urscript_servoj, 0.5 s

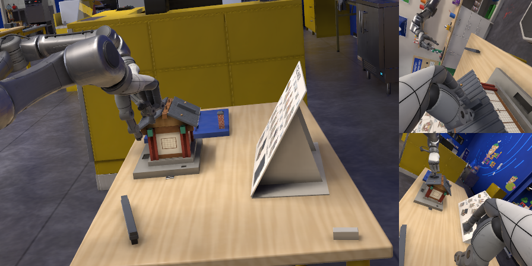R joints 93 70 -68 122 98 -41 17, 591 -66 241, 10 25 -96, 47 84 27, 28, tips 14 20 134, 16 82 135, 7 47 81, -11 44 71. L joints 50 105 -44 102 147 -58 -101, 558 469 153, 53 -10 -84, 7 99 -7, 3, tips 16 -36 134, 17 -61 136, 7 -48 68, -11 -47 60. Torso joints 528. Base. Camera 702 -1209 536, 0 96 -27, 99 -3 -11
servoj([1.6168, 1.2293, -1.1861, 2.1306, 1.7087, -0.7241, 0.3031]) # right
rq_move(185) # right
set_thumb([0.014, 0.020, 0.134]) # right
set_index([0.016, 0.082, 0.135]) # right
set_middle([0.007, 0.047, 0.081]) # right
set_ring([-0.011, 0.044, 0.071]) # right
servoj([0.8716, 1.8367, -0.7729, 1.7873, 2.5711, -1.0178, -1.7644]) # left
rq_move(248) # left
set_thumb([0.016, -0.036, 0.134]) # left
set_index([0.017, -0.061, 0.136]) # left
set_middle([0.007, -0.048, 0.068]) # left
set_ring([-0.011, -0.047, 0.060]) # left
set_torso([0.528])
set_base([0.000, 0.000, 0.0000])

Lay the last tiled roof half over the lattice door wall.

servoj([1.5697, 1.1200, -1.2960, 2.2349, 1.1914, -0.8089, 1.0373]) # right
set_thumb([0.013, 0.020, 0.133]) # right
servoj([0.8726, 1.8396, -0.7710, 1.7885, 2.5728, -1.0195, -1.7626]) # left
rq_move(213) # left
set_thumb([0.014, -0.025, 0.134]) # left
set_index([0.016, -0.074, 0.135]) # left
set_middle([0.007, -0.048, 0.073]) # left
set_ring([-0.011, -0.046, 0.065]) # left
